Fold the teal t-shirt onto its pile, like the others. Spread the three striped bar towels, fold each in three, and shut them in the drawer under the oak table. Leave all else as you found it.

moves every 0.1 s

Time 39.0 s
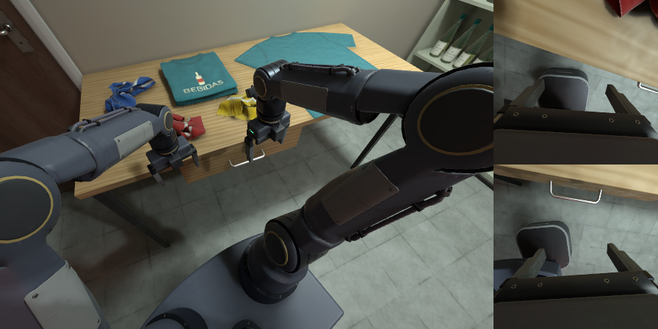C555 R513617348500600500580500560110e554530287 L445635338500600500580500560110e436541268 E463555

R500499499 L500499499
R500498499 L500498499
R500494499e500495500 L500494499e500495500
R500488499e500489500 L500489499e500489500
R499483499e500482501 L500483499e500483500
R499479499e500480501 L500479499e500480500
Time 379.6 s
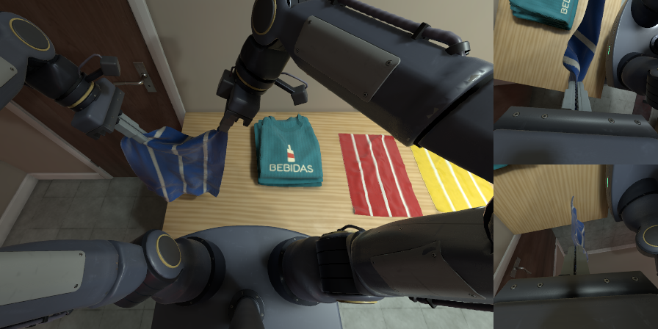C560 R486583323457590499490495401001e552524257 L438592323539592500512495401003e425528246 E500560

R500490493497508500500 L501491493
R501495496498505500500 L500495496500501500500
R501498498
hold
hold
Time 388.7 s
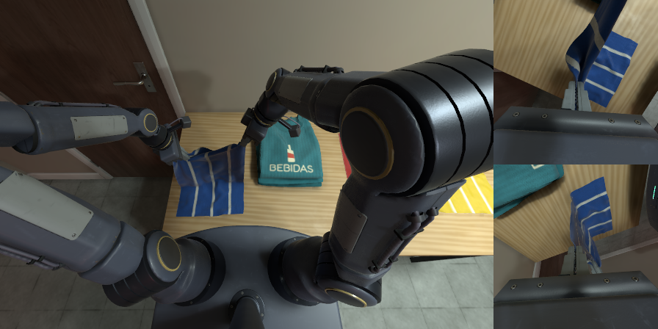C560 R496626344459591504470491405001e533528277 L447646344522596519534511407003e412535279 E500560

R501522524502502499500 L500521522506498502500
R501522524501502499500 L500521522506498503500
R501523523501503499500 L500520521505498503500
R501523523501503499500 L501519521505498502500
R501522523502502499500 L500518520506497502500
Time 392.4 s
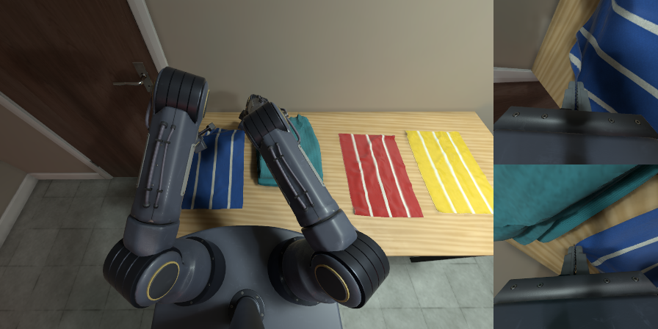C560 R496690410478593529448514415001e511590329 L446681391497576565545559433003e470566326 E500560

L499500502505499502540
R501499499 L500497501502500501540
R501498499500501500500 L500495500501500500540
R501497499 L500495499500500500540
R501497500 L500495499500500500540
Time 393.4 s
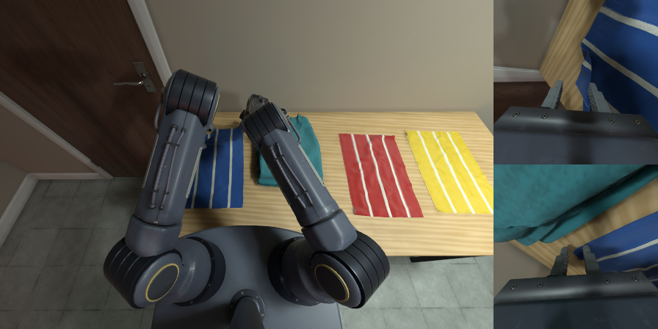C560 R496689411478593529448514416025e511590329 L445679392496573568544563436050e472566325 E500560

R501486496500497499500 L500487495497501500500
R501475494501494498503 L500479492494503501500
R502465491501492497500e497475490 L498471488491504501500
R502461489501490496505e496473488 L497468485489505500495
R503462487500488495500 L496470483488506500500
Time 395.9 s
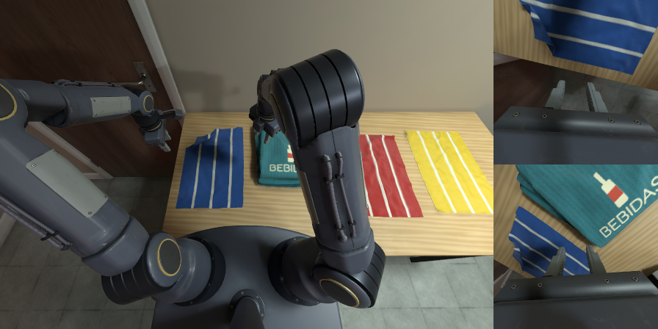C560 R513647364495600505569507428036e520541299 L426650359500599510512510401038e414541293 E500560

R502499498500499500500
hold
hold
R500500499
hold
hold
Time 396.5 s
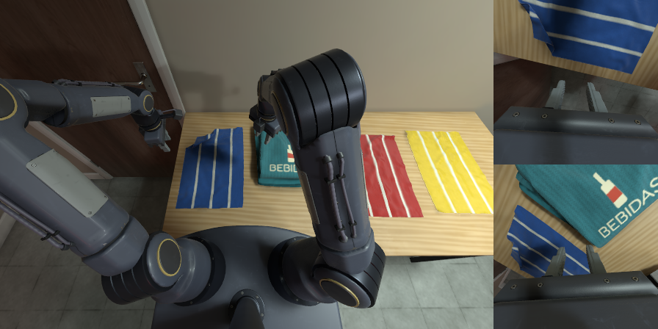C560 R513647364495600505570507429036e520541298 L426650358500599510512510401038e414541293 E500560

hold
L503502504500498500496
L506505511499495500491
L510509518499492500500
L512512523499490499489
L514516526499489499500
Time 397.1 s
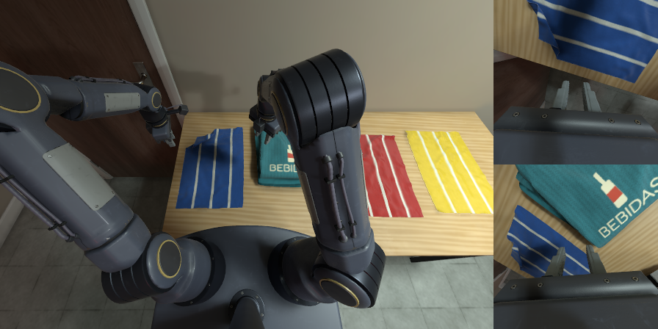C560 R513647364495600505570507429036e520541298 L429653365500600509522508403023e416545301 E500560

L514518528499487499494
L514520529499487500500
L513521528499487500495
L511522526498487499500
L510523525499486499496
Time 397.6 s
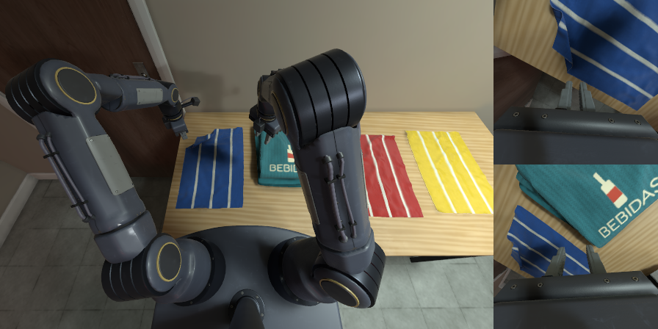C560 R513647364495600505570507429036e520541298 L435664380500600505544505410012e422556317 E500560

L509524524499486499500
L509525523499487499500
L507526523499490499500
L505527523500492500494
L504529522
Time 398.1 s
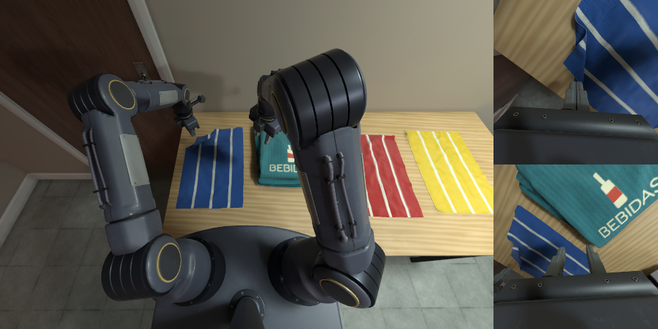C560 R513647364495600505570507429036e520541298 L439678393500600503562502421000e427572329 E500560

L504529520
L503530514
L503528508500500500500
L503522501
L503515498
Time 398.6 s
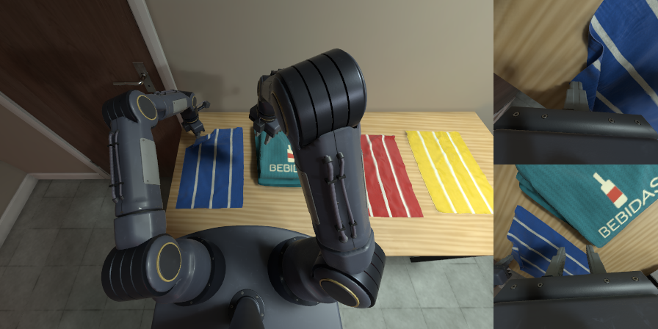C560 R513647364495600505570507429036e520541298 L440692399500600502563502422000e431586335 E500560

L500508499
L498503501
L495501504
L493501506
L492501508
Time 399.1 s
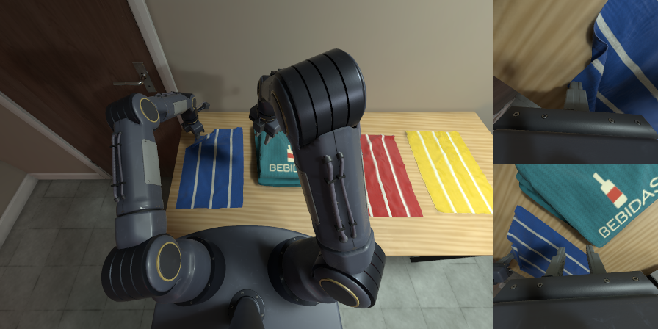C560 R513647364495600505570507429036e520541298 L439694401500600503563502422000e430589336 E500560

L492501508
L492501509
L492501509
L492501509
L491501509
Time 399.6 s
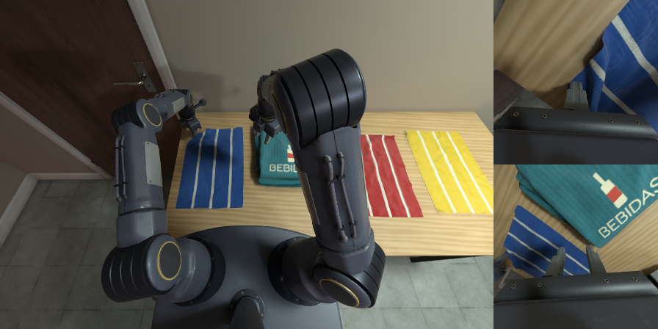C560 R513647364495600505570507429036e520541298 L434694406500600503563502422000e430595337 E500560

L491501509
L492501509
L493501508
L493501507
L494501505
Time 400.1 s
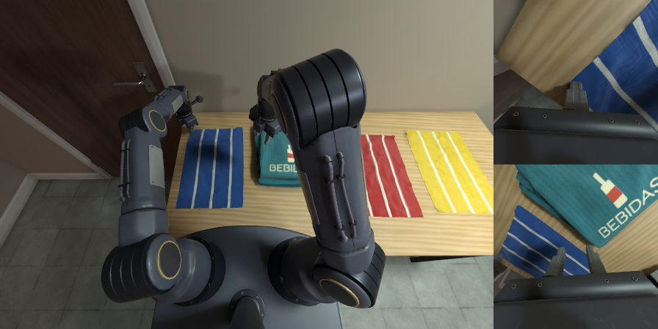C560 R513647364495600505570507429036e520541298 L430694411500600503563502422000e430602338 E500560

L496501503
L498501501
hold
hold
R500500500500497499500 L500498499
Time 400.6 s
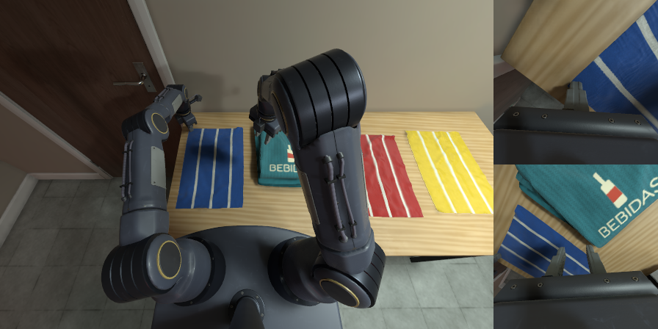C560 R513647364495600505570507429036e520541298 L429694412500600503563502422000e431604338 E500560

R499500501499494499500 L500495499
R497501502498490498500 L500490499
R496501504498487497500 L501486498501500500510
R495502505498484497500 L501485498500501500507
R494503505498482497500 L501486498500502500508
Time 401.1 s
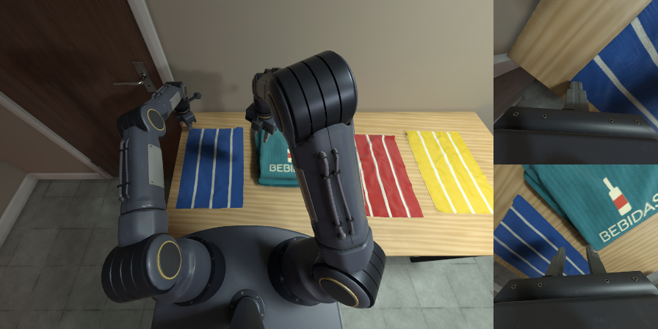C560 R511648366498600501582502443036e519544301 L429690412500600503562502422000e430600338 E500560

R493504506499481498500 L501487498500504500500
R493503506500481499500 L501489497500505500509
R493503507500481500500 L502490496499506500500
R492504507500481500500 L503490495499506500503
R491505507500481501500 L502490495500506500500
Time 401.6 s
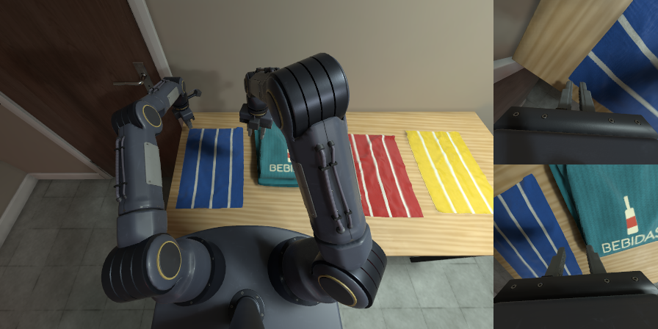C560 R507650369501600500597499474036e519547306 L430685411500600502555502417011e429595337 E500560

R491504506500481501500 L502490494500506500500
R492504507500481500500 L503491493500506500500
R492505507500481500500 L503491493499506501505
R491506507500481500500e497510509 L503492492499506501500
R492505507501481500500e497510509 L503493491499506500500
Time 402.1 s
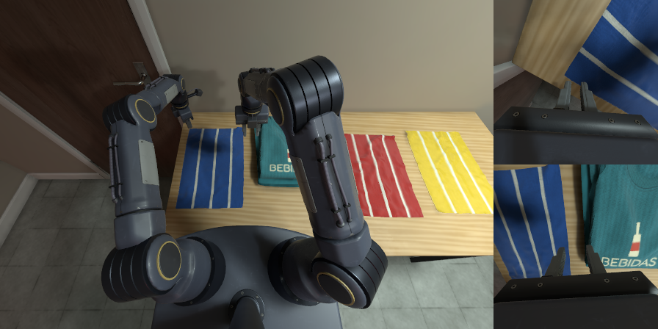C560 R502653373500600500600500508036e520551310 L431680408500600501546501411016e428589335 E500560

R491505507501481500500e498510509 L503493491500506500500
R492505507500481501500 L503494491500506500505
R492507507500481500500 L504494491500506500500
R493507507500481500500 L503495491499507500500
R492506507500481500500 L503496491499506500500
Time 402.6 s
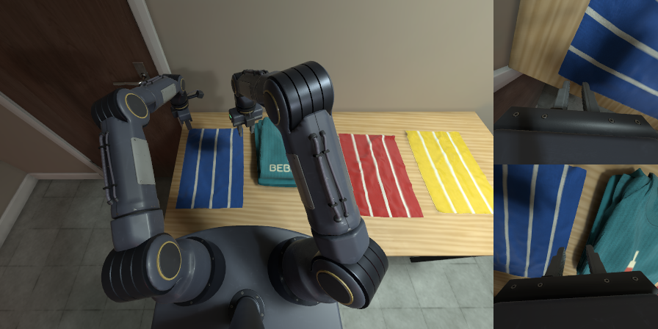C560 R498656377500600500591500541036e519555315 L432678404500600501536501407021e426583333 E500560

R493507507500481500500 L503496491499506500504
R492507507500481501500 L503497492500506500500
R494507507500481501500 L502498492500506500500
R494508507501481500500 L502499492500506500500
R494509507501481500500 L502499492500506500504
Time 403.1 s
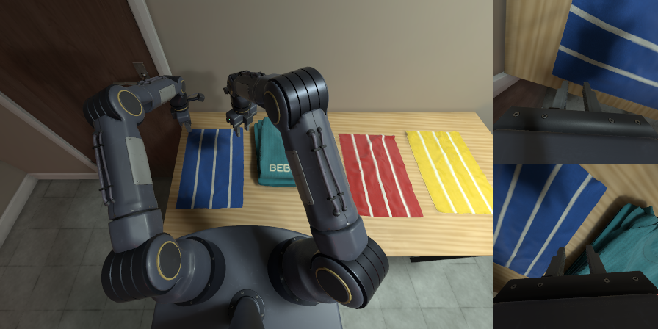C560 R494660382500600500572500569036e520561319 L433677400500600500525500403025e425580332 E500560

R494510507500481500500 L502499492500506500500
R494509507500481500500 L503499492500506500500
R494510506500481500500 L503499492500506500500
R495511507500481500500 L502499492500506500503
R495512507500481501500 L502499492500506501500
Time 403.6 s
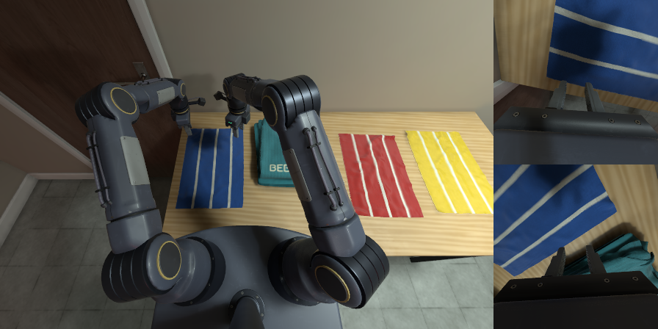C560 R490666386501600499545500589036e520568324 L434677397500600500515500401032e424577330 E500560

R495512507501482501500 L502499492500506501500
R495512507501482500500 L503498491500506500500
R495514507500481500500 L502498491500506500503
R496513506500482500500 L502499492500505500500
R497511505500484500500 L502500493500505500500
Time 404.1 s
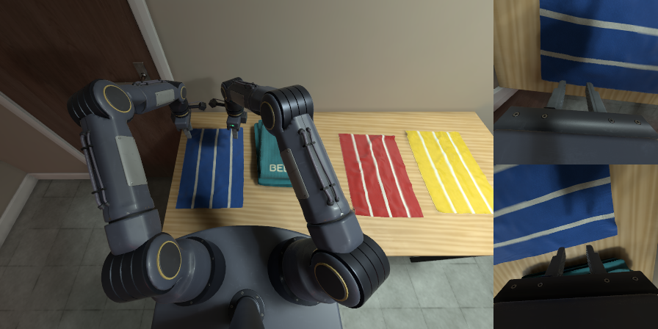C560 R488673390500600500513500599036e520577328 L435677393500600500504500400035e423574328 E500560

R497508504500488500500 L502499494500504500500
R498506503500491500500 L501499495500503500500
L501499497
hold
R501499499501500501500
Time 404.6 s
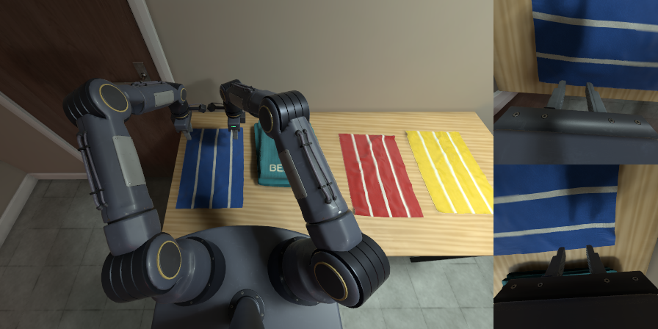C560 R487676391501600499500501600036e519581330 L435677391500600500500500400035e422573328 E500560

hold
R501499499
L501499499
B501500500
B502500500
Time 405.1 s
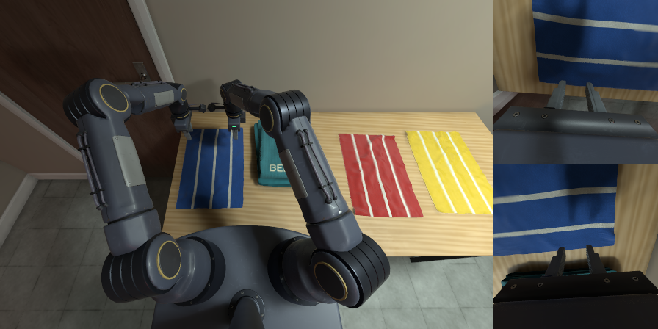C560 R486676391500600500500500600036e520581330 L435677391500600500500500400035e422573328 E500560

B504500500
B506500500
B508500500
B509500500
B510500500
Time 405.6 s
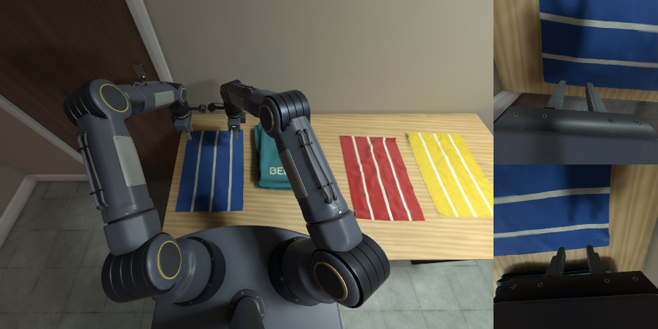C560 R486676391500600500500500600036e520581329 L435677391500600500500500400035e422573327 E500560

B510500501
B511500501
B511500500
B510500500
B509500500
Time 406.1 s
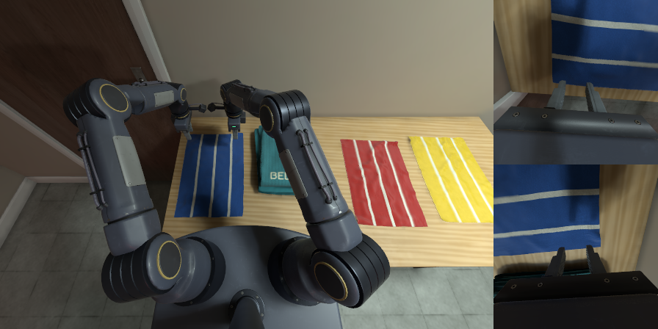C560 R486676391500600500500500600036e520581329 L435677391500600500500500400035e422573327 E500560

B509500500
B508500500
B506500500
B504500500
B503500500
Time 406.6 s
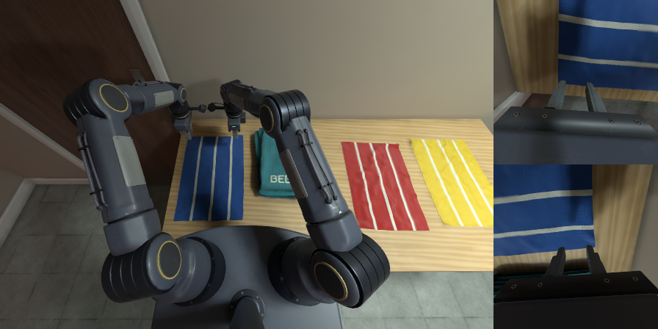C560 R486676391500600500500500600036e520581330 L435677391500600500500500400035e422573327 E500560

hold
hold
hold
hold
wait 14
R501502502 L501501502
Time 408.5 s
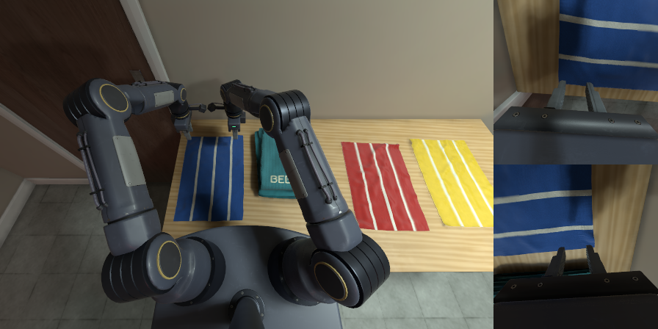C560 R486676391500600500500500600036e520581330 L435677391500600500500500400035e422573328 E500560

R502505506499500500500 L501504506499500500500
R502510511 L501508511
R502513514499500500500 L500511513499500500500
R502516514498500500500 L500514513498500500500
R502518513498500500497 L500516512
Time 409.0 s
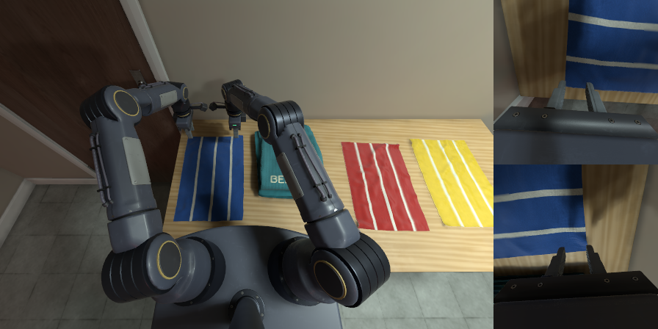C560 R487681397500600498500502600036e519593333 L435682397500600498500498400035e424582332 E500560

R502520510498500500500 L500519510498500500500
R502520506 L500519506
R502519501499500500500 L501518502499500501500
R502518499 L501517500
R501515498 L501514499
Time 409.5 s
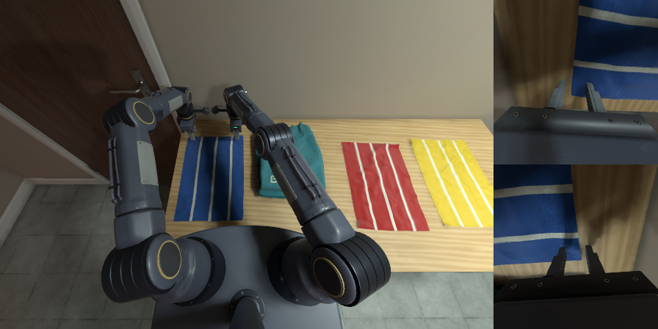C560 R487692401500600495500505600033e518613334 L435692400500600495500495400035e427593336 E500560

R501510498 L500510499
R501505497 L501505499
hold
hold
R502502498500500500497 L501502499499500500495
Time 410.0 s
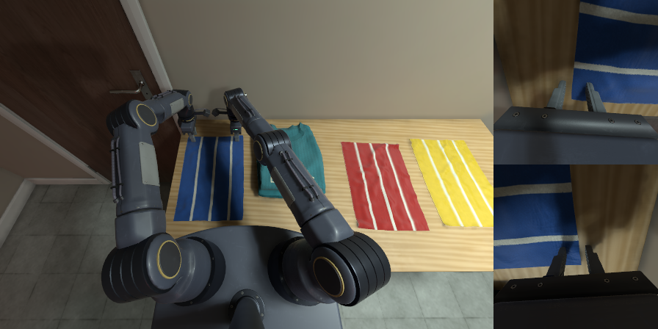C560 R487694401500600495500505600033e517618334 L434694401500600496500496400035e427595336 E500560

hold
hold
hold
R502502496499500500496 L501502497500500500496
L501502497499500500500
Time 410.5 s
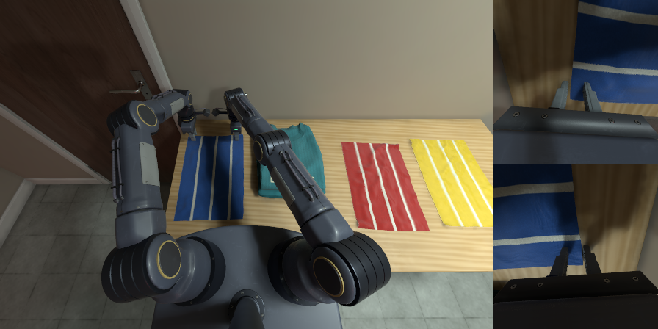C560 R487694402500600496499504600026e517619333 L434694401500600496500496400026e427595336 E500560

R502501495499500500495 L501501496498500500496
Re500508499
R502501494498501500495 L501502496498500500494
L501502495
R502501495499500500496 L501502496497500500496
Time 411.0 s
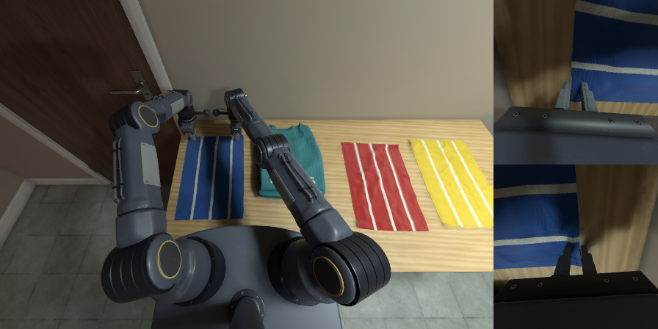C560 R487695401500600495500505600017e517622333 L434695401500600494501494400017e427596336 E500560

L501502495
R502501495499500500493 L501502496496501500493
R502501494498500500493 L501502495496501500493
L501502496496500500500
R502502495e502495503 L501502496
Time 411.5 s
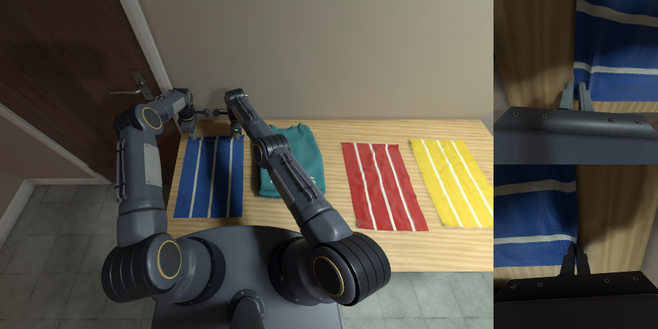C560 R487695400500600493500507600004e517622333 L435695400500599489500489401008e429599337 E500560

Re501490502 L501503496
R502502495
R502502495
hold
hold
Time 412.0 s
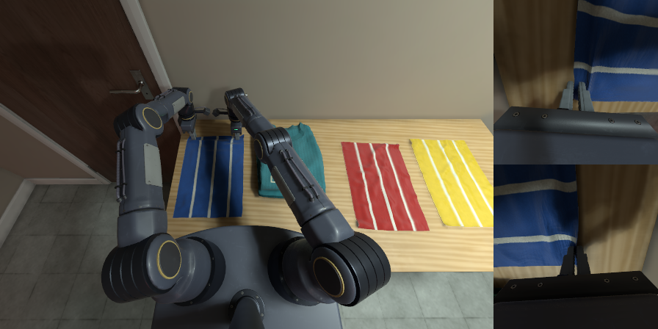C560 R487694400500600493500507600004e518616334 L435694400500599489500489401008e429599337 E500560

hold
hold
R501498496500500500500 L501499495500500500500
R502494496501500500500 L501495495501500500500
R501487495503500500495 L500488495502500500500
R501481494504500500500 L500483494503500500495
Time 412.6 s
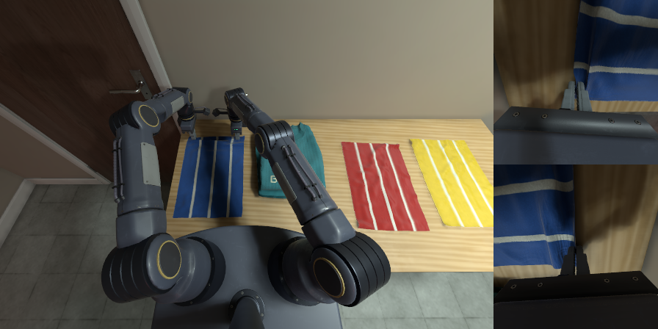C560 R488692399500600494500506600003e518607334 L435692399500600490500490400004e428595336 E500560

R501478491504500500500e506458499 L500478493504500500500
R501479489504500500500e505462497 L501478490504500500500
R501479487504500501500 L501478488504500500500
R501480485504500500500 L501480486504500500500
R501481484505500500500 L501481485504500500500
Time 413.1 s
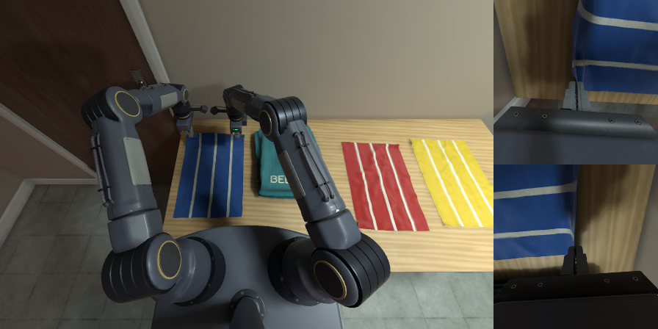C560 R488682393500600502500498600002e520585331 L435682394500600497500497400002e423580331 E500560

R501483483505500500500 L501483484505500500500
R502485482505500500500 L501484483505500500500
R501487481505500500500 L501486482506500500500
R501488480506500500500 L501487481506500500500
R501489480506500500500 L501488479506500500500
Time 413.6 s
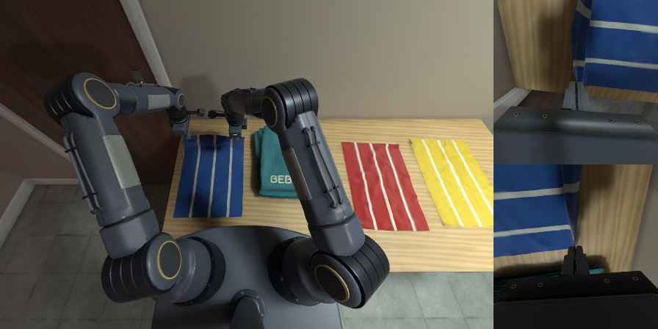C560 R488675385500599511500489599002e520568324 L435675386500600507500507400002e420565323 E500560

R501490480505500500500 L501490480505500500500
R501492481505500500500 L501491481505500500500
R501495485504500500500 L501494485
R501497488503500500500 L501496488503500500500
R501498493 L501498493
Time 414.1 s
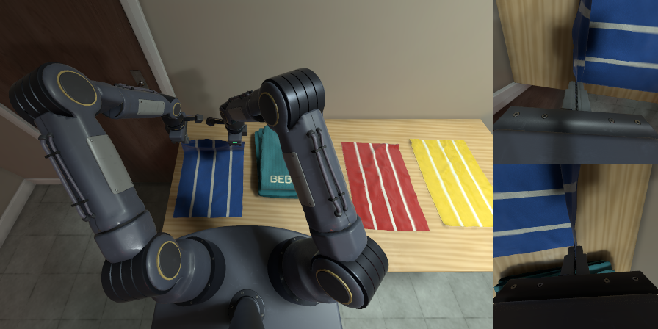C560 R488672377500598519500481598002e518559317 L435671378500599514500514401002e419557316 E500560

R501499497
hold
hold
hold
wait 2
R501499496501500500500 L500499495501500500500
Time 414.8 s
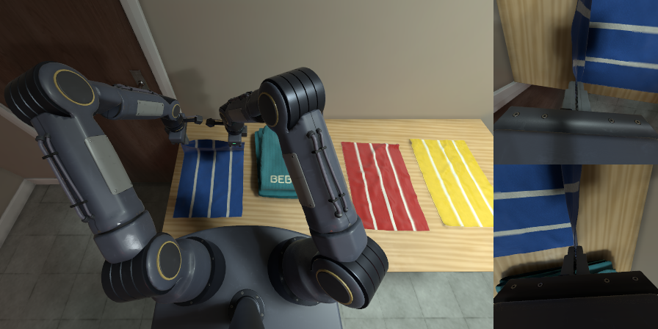C560 R488672376500598519500481598002e518559317 L435671377500599515500515401002e419556316 E500560

R500499492 L500499491502500500500
R500499487502500500500 L500499486503500500500
R500500484503500500500 L501500482504500501500
R501501481504500500500 L501501478505500501500
R501501479504500500500 L501501477505500500500
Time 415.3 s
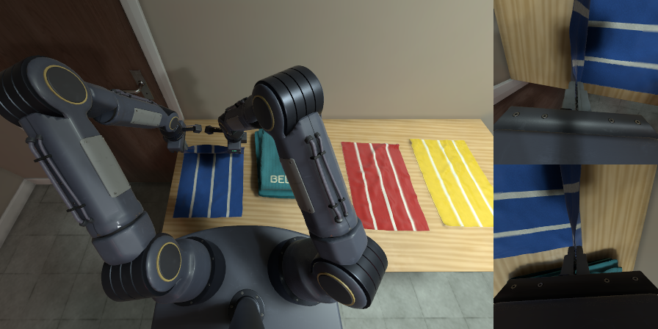C560 R488672369500597524500476597002e515556312 L435671369500598522500522402002e421552312 E500560

R500501478504500500500 L500503477505500500500
R500502479504500500500 L500504478505500500500
R501504479504500500500 L501505478505500500500
R501505478504500500500 L501505478505500501500
R500507478505500500500 L501508478505500501500
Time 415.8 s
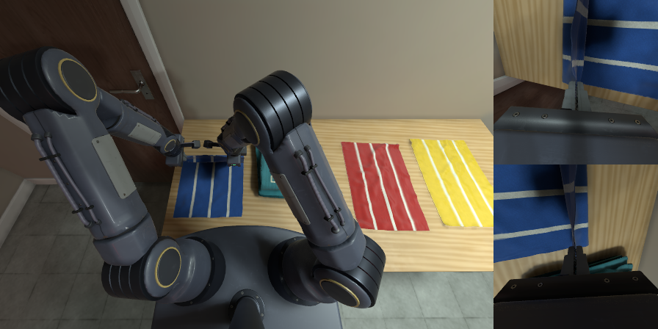C560 R487674358500595530500470595002e508552304 L435674358500595530500530405002e428546310 E500560

R501510479505500500500 L501510478505500500500
R501513479505500500500 L501512479505500500500
R501514480505501500500 L501513480505500500500
R501515480505501500500 L500513481505500501500
R500515481504500500500 L499514482505500501500
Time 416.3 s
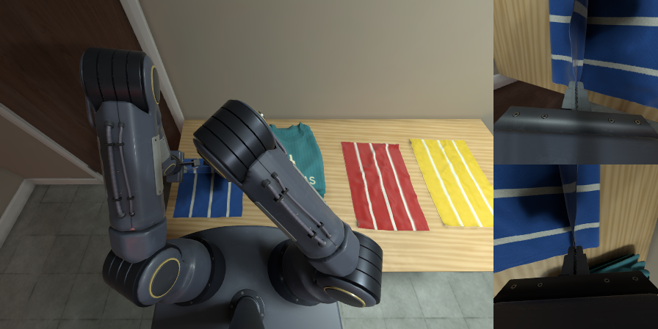C560 R487681348500592539501461592002e495556293 L435681348500593538500538407002e451550317 E500560

R500515482504500500500 L500515483504500500500
R501515484503500500500 L501515484504500500500
R501516484503500500500 L500515484
R501515487502500500500 L500514486502500500500
R501512490502500500500 L500512490502500500500
